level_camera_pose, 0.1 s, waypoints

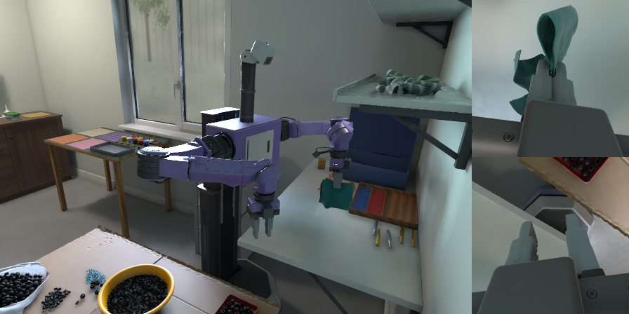R 95 540 801, 0 100 0, -96 0 -27, 33. L 425 484 1067, 11 99 0, -50 5 -87, 5. Base. Camera 651, 1 33 94, 100 -2 0
R524635450500600500404500473033 L606621517511599500450505413005 B500500500

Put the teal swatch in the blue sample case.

L615616527514599504451510414000
